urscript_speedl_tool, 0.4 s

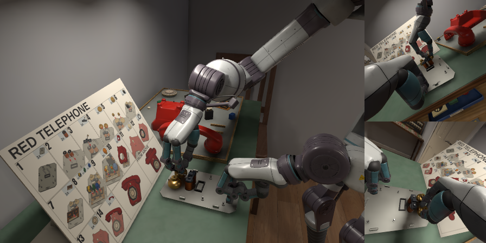R 1 452 628, -2 100 -3, -71 -4 -70, 7, tips 20 41 153, 33 67 154, 9 71 154. L 133 479 519, -25 96 10, 91 27 -31, 0, tips 30 -54 100, 25 -62 154, 8 -54 93. Base. Camera 503, 0 44 90, 100 -1 0

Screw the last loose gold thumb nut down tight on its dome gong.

speedl(in_tool([0.000, 0.001, 0.000, 0.00, -0.10, 1.75]), a=5) # right
rq_move(255) # right
set_thumb([0.000, 0.008, -0.001]) # right
set_index([0.000, -0.003, -0.001]) # right
set_middle([-0.001, -0.004, -0.002]) # right
speedl(in_tool([0.000, 0.000, 0.000, 0.00, 0.00, 0.00]), a=5) # left
rq_move(255) # left
set_thumb([0.000, 0.000, 0.000]) # left
set_index([0.000, 0.000, 0.000]) # left
set_middle([0.000, 0.000, 0.000]) # left
set_base([0.000, 0.000, 0.000])
